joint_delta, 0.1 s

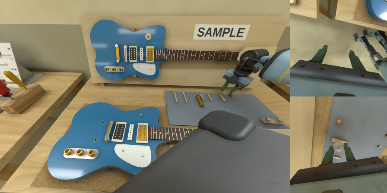R joints 104 105 -83 89 -87 85 -101, 296 -697 909, 0 -1 -100, -100 8 0, 33. L joints 130 85 -81 126 104 -107 8, 354 400 1031, 0 0 -100, -59 -81 0, 70. Torso joints 397. Base. Head -32 45. Camera 187 -43 1303, 60 -37 -71, -53 -85 0

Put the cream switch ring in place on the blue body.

R532503524546491556545490 L500500500500500500500499 B500500500 E501500
